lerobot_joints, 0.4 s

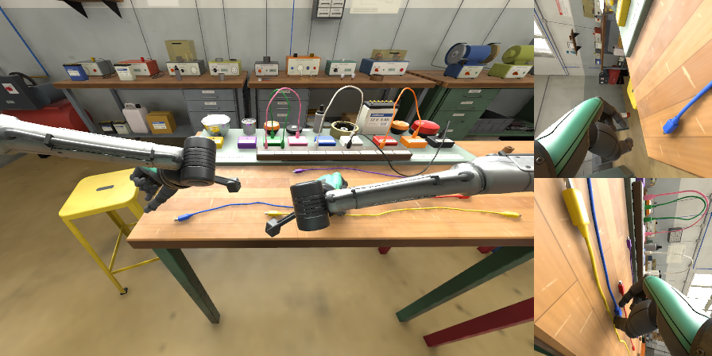R joints 115 36 -113 124 41 -106 68, 496 -183 875, 10 -70 -70, 100 8 6, 7, tips 14 30 124, 16 62 126, 7 43 74, -10 40 66, -21 39 59. L joints 132 39 -124 119 66 -112 82, 468 270 920, -27 66 -71, -90 -43 -6, 11, tips 15 -29 124, 16 -65 125, 6 -44 74, -10 -41 66, -21 -39 60. Torso joints 170. Base. Head 0 27. Camera 189 0 1222, 77 0 -64, 0 -100 0
{"right_j1.pos": 114.9, "right_j2.pos": 36.4, "right_j3.pos": -113.3, "right_j4.pos": 124.2, "right_j5.pos": 41.5, "right_j6.pos": -105.8, "right_j7.pos": 68.1, "right_grip.pos": 7, "right_thumb_x.pos": 14.0, "right_thumb_y.pos": 30.4, "right_thumb_z.pos": 124.2, "right_index_x.pos": 15.7, "right_index_y.pos": 61.7, "right_index_z.pos": 125.9, "right_middle_x.pos": 6.6, "right_middle_y.pos": 43.2, "right_middle_z.pos": 73.9, "right_ring_x.pos": -10.0, "right_ring_y.pos": 39.9, "right_ring_z.pos": 65.9, "right_little_x.pos": -21.5, "right_little_y.pos": 39.5, "right_little_z.pos": 59.3, "left_j1.pos": 131.8, "left_j2.pos": 38.9, "left_j3.pos": -123.9, "left_j4.pos": 119.2, "left_j5.pos": 65.7, "left_j6.pos": -112.2, "left_j7.pos": 82.3, "left_grip.pos": 11, "left_thumb_x.pos": 14.8, "left_thumb_y.pos": -28.8, "left_thumb_z.pos": 124.4, "left_index_x.pos": 15.5, "left_index_y.pos": -65.0, "left_index_z.pos": 125.4, "left_middle_x.pos": 6.1, "left_middle_y.pos": -43.9, "left_middle_z.pos": 74.2, "left_ring_x.pos": -10.3, "left_ring_y.pos": -40.7, "left_ring_z.pos": 65.9, "left_little_x.pos": -21.2, "left_little_y.pos": -39.5, "left_little_z.pos": 59.6, "t1.pos": 170.2, "forward.pos": 0.0, "left.pos": 0.0, "turn_left.pos": 0.0, "pan.pos": 0.1, "tilt.pos": 27.0}

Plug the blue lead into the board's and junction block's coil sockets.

{"right_j1.pos": 114.4, "right_j2.pos": 36.4, "right_j3.pos": -113.7, "right_j4.pos": 124.0, "right_j5.pos": 40.9, "right_j6.pos": -105.5, "right_j7.pos": 68.4, "right_grip.pos": 0, "right_thumb_x.pos": 15.2, "right_thumb_y.pos": 36.7, "right_thumb_z.pos": 124.4, "right_index_x.pos": 16.9, "right_index_y.pos": 50.9, "right_index_z.pos": 125.1, "right_middle_x.pos": 6.6, "right_middle_y.pos": 43.5, "right_middle_z.pos": 73.6, "right_ring_x.pos": -9.3, "right_ring_y.pos": 39.9, "right_ring_z.pos": 65.7, "right_little_x.pos": -21.3, "right_little_y.pos": 39.5, "right_little_z.pos": 59.4, "left_j1.pos": 131.8, "left_j2.pos": 38.7, "left_j3.pos": -123.9, "left_j4.pos": 119.0, "left_j5.pos": 65.8, "left_j6.pos": -112.2, "left_j7.pos": 82.2, "left_grip.pos": 11, "left_thumb_x.pos": 14.9, "left_thumb_y.pos": -28.5, "left_thumb_z.pos": 124.5, "left_index_x.pos": 15.4, "left_index_y.pos": -65.1, "left_index_z.pos": 125.4, "left_middle_x.pos": 6.1, "left_middle_y.pos": -43.9, "left_middle_z.pos": 74.1, "left_ring_x.pos": -10.4, "left_ring_y.pos": -40.7, "left_ring_z.pos": 65.5, "left_little_x.pos": -20.9, "left_little_y.pos": -39.5, "left_little_z.pos": 59.3, "t1.pos": 170.0, "forward.pos": 0.0, "left.pos": 0.1, "turn_left.pos": 0.0, "pan.pos": 0.0, "tilt.pos": 27.0}
